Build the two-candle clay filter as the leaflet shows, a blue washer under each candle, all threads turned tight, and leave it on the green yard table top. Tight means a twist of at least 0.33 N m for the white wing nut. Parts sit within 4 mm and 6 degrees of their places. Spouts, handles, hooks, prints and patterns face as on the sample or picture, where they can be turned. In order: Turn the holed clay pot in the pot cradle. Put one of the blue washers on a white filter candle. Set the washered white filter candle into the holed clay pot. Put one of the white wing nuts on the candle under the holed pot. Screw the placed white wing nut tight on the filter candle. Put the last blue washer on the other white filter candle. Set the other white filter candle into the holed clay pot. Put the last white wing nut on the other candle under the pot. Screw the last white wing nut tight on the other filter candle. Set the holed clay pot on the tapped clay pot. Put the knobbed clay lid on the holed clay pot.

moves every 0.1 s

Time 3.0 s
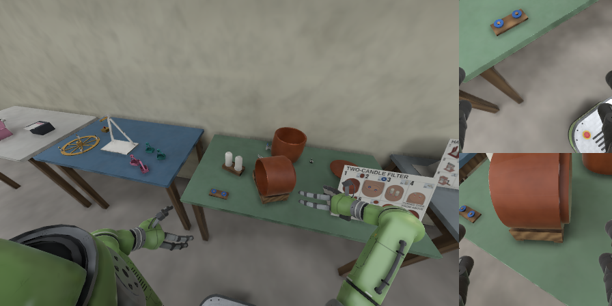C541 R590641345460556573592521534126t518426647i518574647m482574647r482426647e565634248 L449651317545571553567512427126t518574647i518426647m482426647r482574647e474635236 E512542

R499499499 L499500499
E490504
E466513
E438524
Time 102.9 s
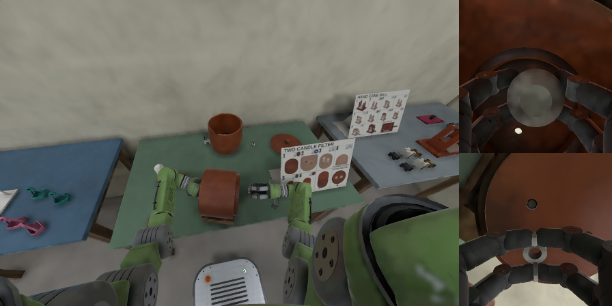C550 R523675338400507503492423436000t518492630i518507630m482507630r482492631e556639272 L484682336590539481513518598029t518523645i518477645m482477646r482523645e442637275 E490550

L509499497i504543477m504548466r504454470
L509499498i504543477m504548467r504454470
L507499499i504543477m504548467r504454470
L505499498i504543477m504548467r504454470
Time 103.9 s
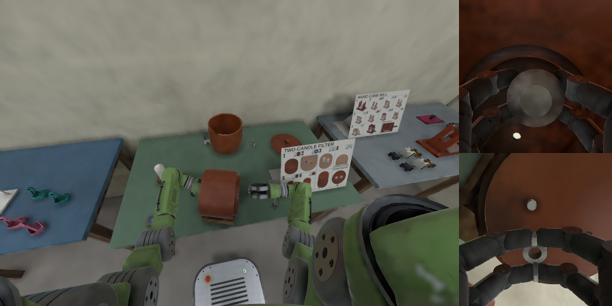C550 R524675338400507503492423436000t518492630i518507630m482507630r482492631e556639272 L489682336590539481513518598029t518523645i518477645m482477646r482523645e444638273 E490550

R496505493501502502500 Li504543477m504548466r504454470
R494509490501503503500t500517488i500472472m500471474 Li504543477m504548466r504454470
R492511488501504504500 Li504543477m504548467r504454470
R491511487500504504500 Li504543477m504548467r504454470
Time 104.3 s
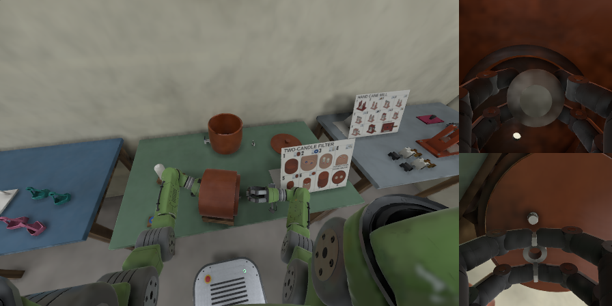C550 R521678335400503507493424436000t518492630i518507630m482507630r482492631e554641269 L489682336590539481513518598029t518523645i518477645m482477646r482523645e444638273 E490550

R491509489500504503500 Li504543477m504548466r504454470
R492506493 Li504543477m504548466r504454470
R493503497500501501500 Li504543477m504548466r504454470
R495501499 Li504543477m504548467r504454470
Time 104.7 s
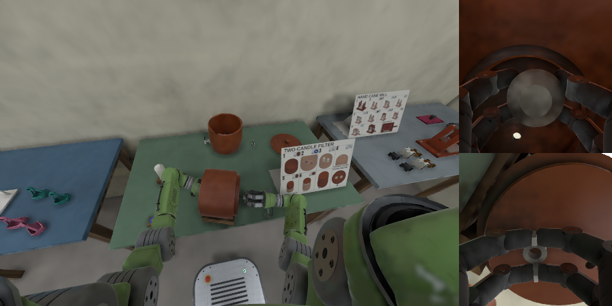C550 R518681332401500511493424436000t518492630i518507630m482507630r482492631e552642265 L489682336590539481513518598029t518523645i518477645m482477646r482523645e444638274 E490550

R496500499 Li504543477m504548467r504454470
R496499499495500501500 Li504543477m504548467r504454470
R496499499488500501500 Li504543477m504548466r504454470
R497499500482500502500 Li504543477m504548466r504454470
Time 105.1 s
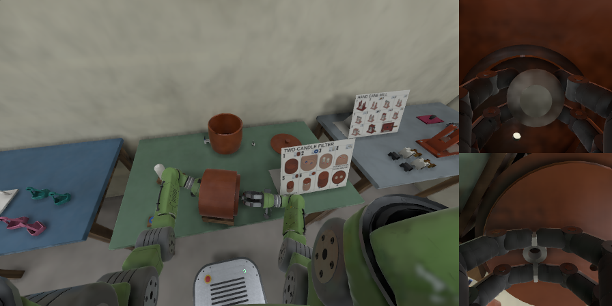C550 R516681332401500511494418443000t518492630i518507630m482507630r482492631e552642265 L489682336590539481513518598029t518523645i518477645m482477646r482523645e444638274 E490550

R497499500481500502500 Li504543477m504548467r504454470
R497500500481500502500 Li504543477m504548467r504454470
R496500499481500502500 Li504543477m504548467r504454470
R496499500481500502500 Li504543477m504548466r504454470
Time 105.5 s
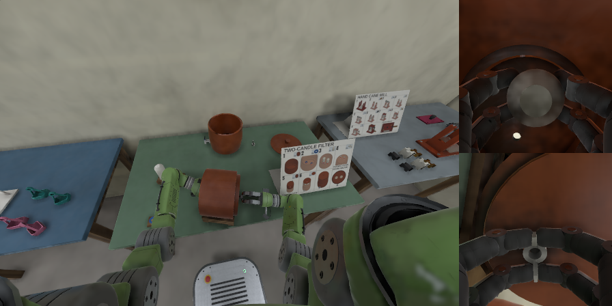C550 R515681332401500511497405468000t518492630i518507630m482507630r482492631e551641265 L489682336590539481513518598029t518523645i518477645m482477646r482523645e444638274 E490550

R496499500481500502500 Li504543477m504548466r504454470
R497499499471500503500 Li504543477m504548467r504454470
R498500499458500505500 Li504543477m504548467r504454470
R498500499449500506500 Li504543477m504548467r504454470
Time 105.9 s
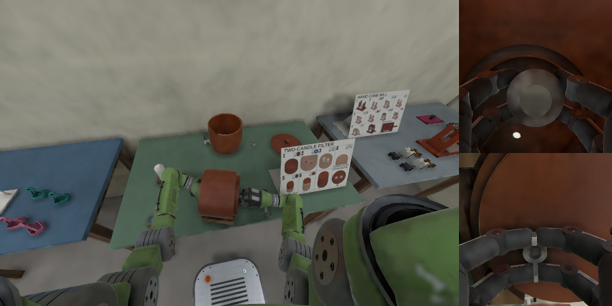C550 R514681333401500511501401510000t518492630i518507630m482507630r482492630e551640265 L489682336590539481512518598029t518523645i518477645m482477646r482523645e443638274 E490550

R498500499446499506500 Li504543477m504548467r504454470
R498499499445499506500 Li504543477m504548467r504454470
R498500499445499506500 Li504543477m504548466r504454470
R498500498445500507500 Li504543477m504548466r504454470
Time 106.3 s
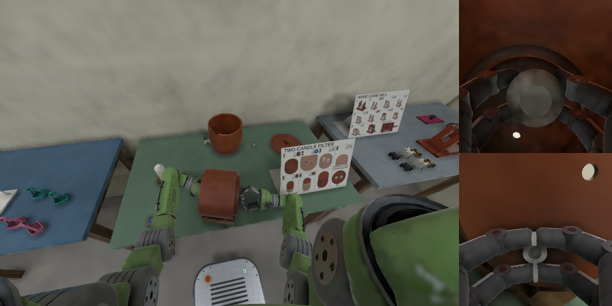C550 R514681333401500511508430571000t518492630i518507630m482507630r482492630e552637267 L489681336590539481512518598029t518522645i518477645m482476646r482523645e444638273 E490550

R499499498445500507500 Li504543477m504548466r504454470
R499499499445499506500 Li504543477m504548467r504454470
R498500499445499506500 Li504543477m504548467r504454470
R498500499445500507500 Li504543477m504548467r504454470
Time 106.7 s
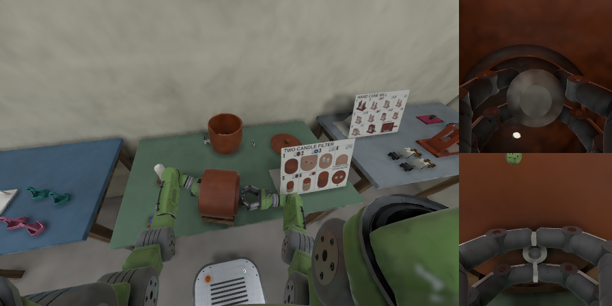C550 R514682333401500511511512599000t518492630i518507630m482507630r482492630e553634270 L489681336590539481512518598029t518523645i518477645m482477646r482523645e444638274 E490550

R498500498445500507500 Li504543477m504548466r504454470
R498499498446499506500e502495505 Li504543477m504548466r504454470
R498499498446499506500e500499502 Li504543477m504548466r504454470
R498499498445500506500e500501500 Li504543477m504548467r504454470
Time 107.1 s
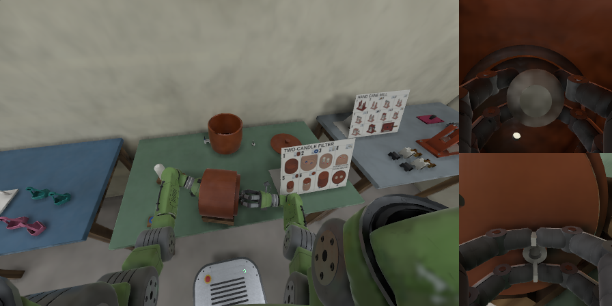C550 R513682333401500511507579561000t518492630i518507630m482507630r482492631e554631272 L489681336590539481513518598029t518523645i518477645m482476646r482523645e444638274 E490550

R498499498445500506500e500501500 Li504543477m504548467r504454470
R498499499445500506500e500501500 Li504543477m504548467r504454470
R498499499445500507500e500501501 Li504543477m504548467r504454470
R498499498445500507500e500500501 Li504543477m504548467r504454470
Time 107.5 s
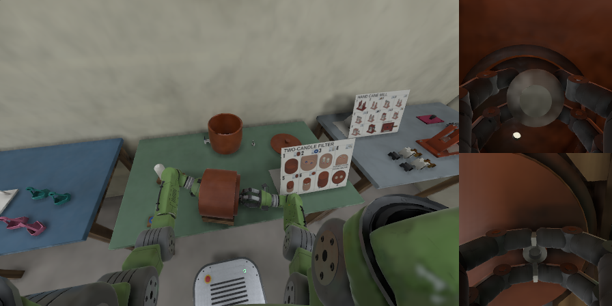C550 R513682333401500511498599486000t518492630i518507630m482507630r482492631e554631271 L489681336590539481513518598029t518523645i518477645m482476646r482523645e443638274 E490550

R499499498446499506500e500500500 Li504543477m504548467r504454470
R499499498461499504500 Li504543477m504548467r504454470
R498499499482500502500 Li504543477m504548467r504454470
R498499499 Li504543477m504548467r504454470
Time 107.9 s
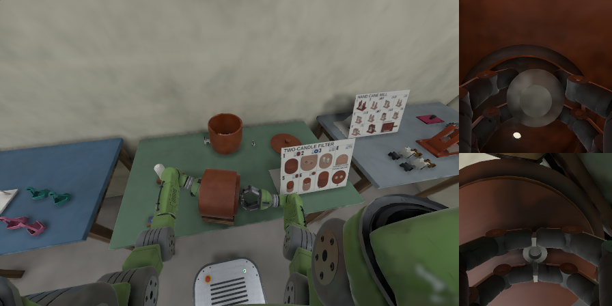C550 R513681332401500511493577437000t518492630i518507630m482507630r482492631e554631271 L489681336590539481513518598029t518523645i518477645m482476646r482523645e443638274 E490550

Li504543477m504548467r504454470
Rt500515490i500473475m500473477r500527477 Li504543477m504548467r504454470
R500499499t500507496i500486490m500486491r500514491 Li504543477m504548467r504454470
R502499499t500499500i500499500m500499500r500501500 Li504543477m504548467r504454470
R505499499502499500500i500501500m500501500r500499500 Li504543477m504548467r504454470
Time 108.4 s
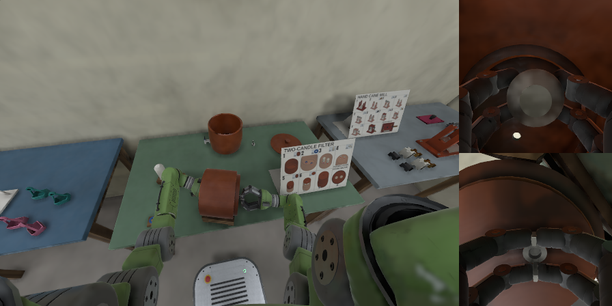C550 R514681332401500511493577436000t518491630i518507630m482508631r482492631e554631271 L489681336590539481513518598029t518523645i518477645m482477646r482523645e444638274 E490550

R508499498504500500500t500498500i500502500m500502500r500498500 Li504543477m504548466r504454470
R511499498508500499500t500498499i500502499m500502499r500498499 Li504543477m504548466r504454470
R513500498514500499500 Li504543477m504548467r504454470
R509499499528500497500t500499500i500501499 Li504543477m504548467r504454470
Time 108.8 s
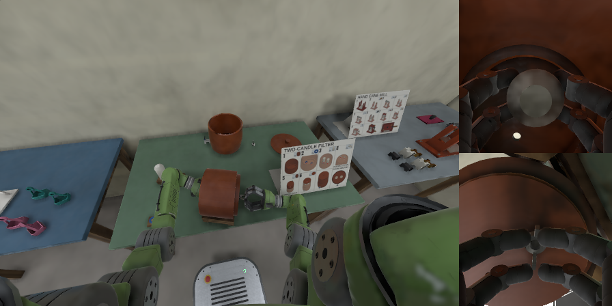C550 R518682332401500511494586449005t518489630i518510630m482510631r482489631e555631272 L489681336590539481513518598029t518523645i518477645m482477646r482523645e444638273 E490550

R503499499543500495500m500502500r500499500 Li504543477m504548467r504454470
R500499498553500494500i500501501 Li504543477m504548467r504454470
R500500498556500494500 Li504543477m504548467r504454470
R500500499557500494500 Li504543477m504548467r504454470
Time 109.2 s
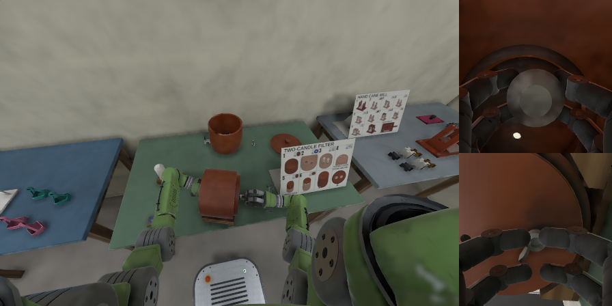C550 R519681332401500511502597522006t518489630i518511631m482511631r482489631e554635270 L489681336590539481513518598029t518523645i518477645m482477646r482523645e444638274 E490550

R500499499557500494500i500501500 Li504543477m504548466r504454470
R500499499556500494500 Li504543477m504548466r504454470
R500499499556500494500 Li504543477m504548467r504454470
R500500500557500494500 Li504543477m504548467r504454470
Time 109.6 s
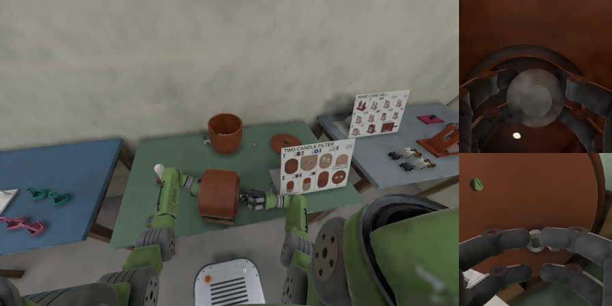C550 R519681332401500511509550586007t518489630i518512631m482511631r482489631e553638267 L489681336590539481513518598029t518523645i518477645m482477646r482523645e444638274 E490550

R500500499557500494500 Li504543477m504548467r504454470
R500499499556500494500 Li504543477m504548466r504454470
R500499499556500494500 Li504543477m504548466r504454470
R500499499556500494500 Li504543477m504548466r504454470
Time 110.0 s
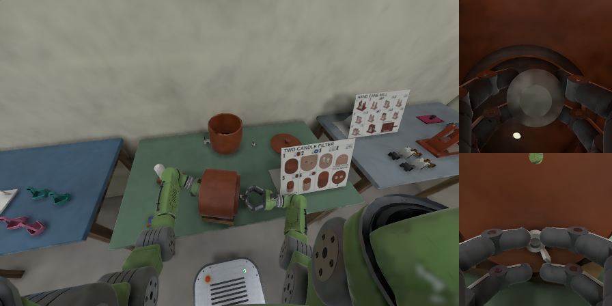C550 R519681332401500511510471595007t518489630i518512631m482511631r482489631e552641266 L489681336590539481513518598029t518523645i518477645m482477646r482523645e444638274 E490550

R500500499557500494500 Li504543477m504548467r504454470
R500499499557500494500 Li504543477m504548467r504454470
R500499499557500494500 Li504543477m504548466r504454470
R500499499556500494500 Li504543477m504548466r504454470
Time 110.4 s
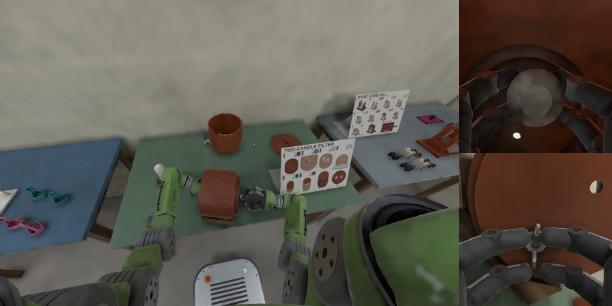C550 R519681332401500511506415552007t518489630i518512631m482511631r482489631e552644264 L489681336590539481513518598029t518523645i518477645m482477646r482523645e444638273 E490550

R500499500556500494500 Li504543477m504548466r504454470
R500500499556501494500 Li504543477m504548467r504454470
R500500499556501494500 Li504543477m504548467r504454470
R494499500546500495500 Li504543477m504548466r504454470
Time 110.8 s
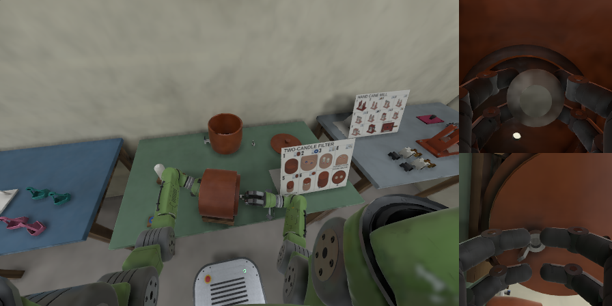C550 R518681332401500511497406466007t518489630i518512631m482511631r482489631e551646264 L489681336590539481513518598029t518523645i518477645m482477646r482523645e444638274 E490550

R486499501531500496500 Li504543477m504548466r504454470
R486500500502500500500 Li504543477m504548466r504454470
R492499499470500503500 Lt498470486i505543477m504548466r504454470
R498499499451500505500 Li505543477m504548467r504454470
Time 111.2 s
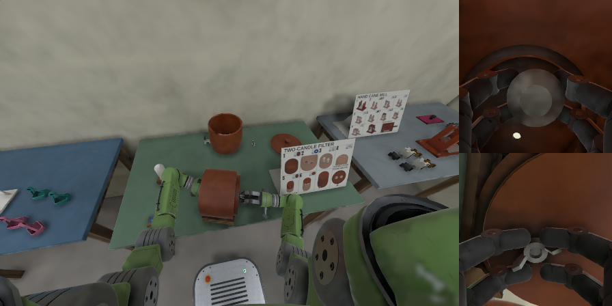C550 R514681332401500511497405468006t518489630i518511630m482511631r482489631e550646262 L489681336590539481513518598029t518523645i518477645m482477646r482523645e444638273 E490550

R499499499445500506500 Li505543477m504548467r504454470
R500499499445500506500 Li505543477m504548467r504454470
R499500499445500506500 Li505543477m504548467r504454470
R499500499445500506500 Li504543477m504548467r504454470
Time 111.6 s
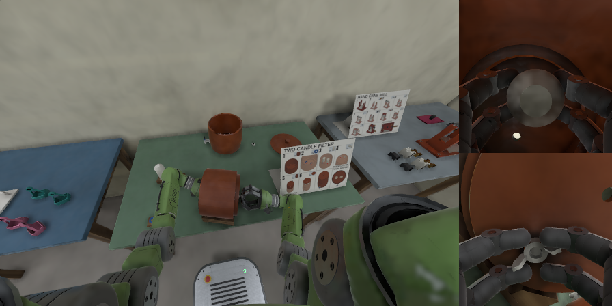C550 R514681333401500511506416554006t518489630i518511630m482511631r482489631e550645263 L489681336590539481513518598029t518523645i518477645m482477646r482524645e444638274 E490550

R500499499445500506500 Li504543477m504548466r504454470
R500499499445500506500 Li504543477m504548466r504454470
R500499499445500506500 Li504543477m504548467r504454470
R499499499445500506500 Li504543477m504548467r504454470
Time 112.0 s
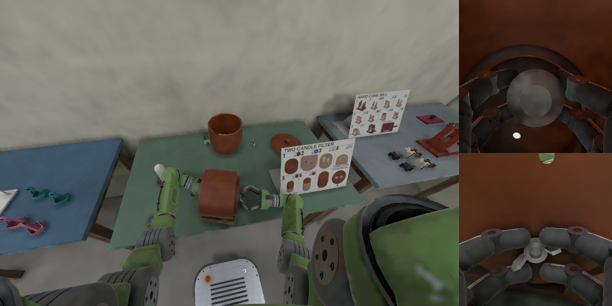C550 R514681332401500511511480597006t518489630i518511630m482511631r482489631e551643264 L489681336590539481512518598029t518523645i518477645m482477646r482524645e444638274 E490550

R499500499445500506500 Li504543477m504548467r504454470
R500500499445500506500i500500501 Li504543477m504548466r504454470
R500499499445500506500 Li504543477m504548466r504454470
R500499499445500506500 Li504543477m504548466r504454470
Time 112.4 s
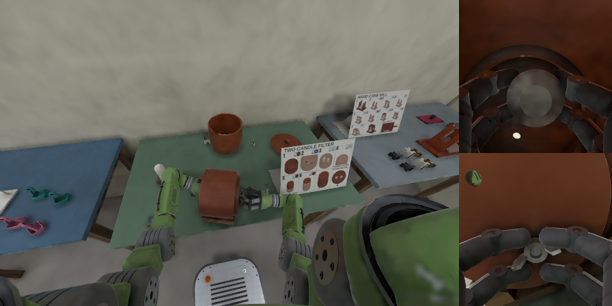C550 R514681332401500511509557582006t518489630i518511631m482511631r482488631e551640265 L489681336590539481512518598029t518523645i518477645m482477646r482524645e444638273 E490550

R500499499445500506500r500500499 Li504543477m504548466r504454470
R500499499445500506500i500501500 Li504543477m504548466r504454470
R500499499445500506500 Li504543477m504548466r504454470
R501500499445500506500 Li504543477m504548466r504454470
